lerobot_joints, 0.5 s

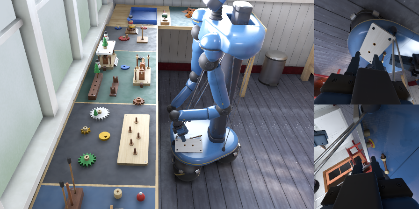R joints -30 -9 55 72 -77 -28, 129 51 346, -50 78 -38, -1 -44 -90, 28. L joints -1 -29 112 5 -102 13, 170 196 418, -33 -7 -94, 21 -98 0, 38. Torso joints 377. Base. Camera 398 1642 1774, -2 -80 -59, -100 0 3
{"right_j1.pos": -29.9, "right_j2.pos": -8.8, "right_j3.pos": 55.1, "right_j4.pos": 72.0, "right_j5.pos": -76.7, "right_j6.pos": -28.2, "right_grip.pos": 30, "left_j1.pos": -1.0, "left_j2.pos": -29.3, "left_j3.pos": 111.7, "left_j4.pos": 4.7, "left_j5.pos": -101.9, "left_j6.pos": 13.1, "left_grip.pos": 41, "t1.pos": 376.5, "forward.pos": 0.0, "left.pos": 0.0, "turn_left.pos": 0.0}

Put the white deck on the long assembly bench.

{"right_j1.pos": -46.5, "right_j2.pos": -2.8, "right_j3.pos": 42.2, "right_j4.pos": 86.2, "right_j5.pos": -64.5, "right_j6.pos": -33.5, "right_grip.pos": 30, "left_j1.pos": -1.0, "left_j2.pos": -29.3, "left_j3.pos": 111.7, "left_j4.pos": 4.7, "left_j5.pos": -101.8, "left_j6.pos": 13.1, "left_grip.pos": 41, "t1.pos": 376.5, "forward.pos": 0.0, "left.pos": -0.1, "turn_left.pos": 0.0}
